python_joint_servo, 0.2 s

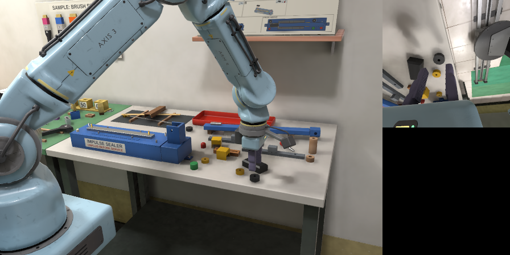R joints 42 45 6 102 -17 38 -130, 469 -325 55, 1 0 -100, -100 4 -1, 37. Torso joints 528. Base. Camera -286 -529 454, 84 41 -35, 42 -90 -5
arm.servo_j([0.740, 0.791, 0.099, 1.783, -0.298, 0.661, -2.264])
arm.gripper.move(0.037)
torso.move(0.528)
base.move(0.000, 0.000, 0.000)

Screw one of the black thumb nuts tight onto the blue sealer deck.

arm.servo_j([0.734, 0.830, 0.092, 1.782, -0.290, 0.615, -2.234])
